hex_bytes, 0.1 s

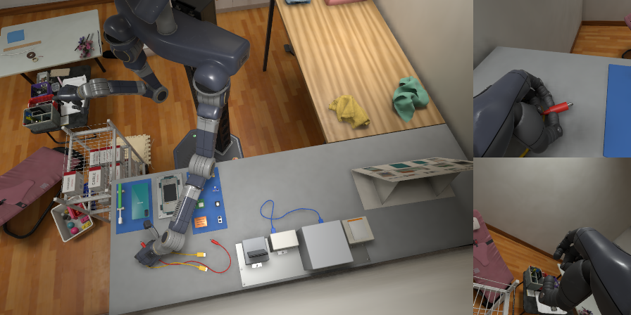R -768 970 699, -50 86 3, -86 -50 6, 17, tips 17 25 106, 17 69 108, 7 43 74, -10 40 66, -21 39 60. L -398 1162 113, -33 89 31, 68 0 73, 0, tips 18 -34 106, 19 -56 108, 6 -44 67, -9 -40 59, -21 -40 54. Base. Camera 1157, -1 91 41, 100 1 0

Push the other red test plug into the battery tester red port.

800800800800800800D248008008008008008008008008008008008008008008008167FF7D2800800800FFF8008008007F87F38058008007E87F47F47F67FE7F27EF800800800
